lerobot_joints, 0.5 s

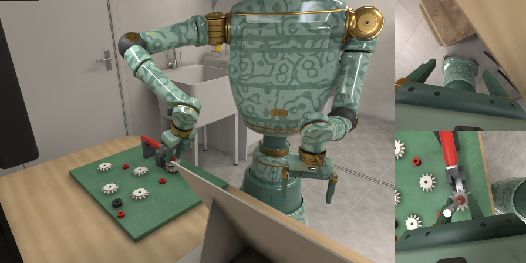R joints 89 54 -124 114 103 -97 39, 316 -347 74, -24 -35 -91, -83 56 0, 34. L joints 19 -4 -26 94 56 -140 80, 403 81 30, 0 0 -100, 0 -100 0, 110. Torso joints 388. Camera 1134 -51 538, -89 -22 -40, -23 97 -4
{"right_j1.pos": 88.8, "right_j2.pos": 53.9, "right_j3.pos": -124.4, "right_j4.pos": 113.8, "right_j5.pos": 102.6, "right_j6.pos": -97.4, "right_j7.pos": 39.4, "right_grip.pos": 31, "left_j1.pos": 18.7, "left_j2.pos": -4.2, "left_j3.pos": -25.6, "left_j4.pos": 94.3, "left_j5.pos": 56.1, "left_j6.pos": -139.7, "left_j7.pos": 80.3, "left_grip.pos": 100, "t1.pos": 388.4}

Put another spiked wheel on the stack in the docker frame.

{"right_j1.pos": 93.0, "right_j2.pos": 50.3, "right_j3.pos": -123.2, "right_j4.pos": 112.6, "right_j5.pos": 108.7, "right_j6.pos": -101.6, "right_j7.pos": 38.6, "right_grip.pos": 31, "left_j1.pos": 18.8, "left_j2.pos": -4.2, "left_j3.pos": -25.6, "left_j4.pos": 94.3, "left_j5.pos": 56.1, "left_j6.pos": -139.7, "left_j7.pos": 80.3, "left_grip.pos": 100, "t1.pos": 388.4}
